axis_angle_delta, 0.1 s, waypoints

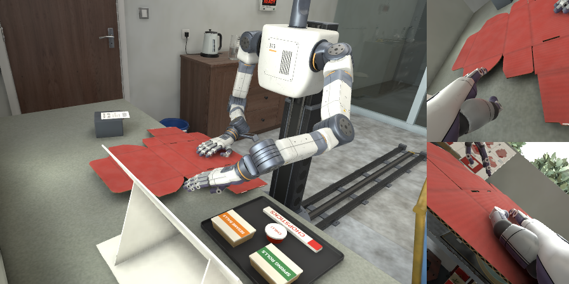R 462 12 741, 53 10 -84, 81 23 54, 44, tips 54 91 67, 27 145 95, 5 154 101, -18 145 97, -39 123 85. L 669 287 825, 4 -8 -100, -46 88 -9, 59, tips 22 -74 105, 27 -144 96, 4 -153 102, -17 -145 98, -38 -123 85. Base. Camera 1162 823 1366, -58 -69 -44, -78 62 6

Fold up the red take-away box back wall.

right position: 0.7 -0.1 -0.8; rotation: -0.06 -1.00 -0.01 6.1; gripper: 4.5; thumb: 0.5 -0.4 0.0; index: 0.0 -0.1 0.1; middle: -0.1 -0.3 0.4; ring: 0.0 -0.1 0.1; little: 0.0 0.0 0.0
left position: 0.2 -0.2 -0.6; rotation: -0.35 -0.23 -0.91 1.2; gripper: 5.9; thumb: 0.1 0.0 0.1; index: 0.0 0.0 0.0; middle: 0.0 0.0 0.1; ring: 0.0 0.0 0.0
base: -0.1 0.0 0.0
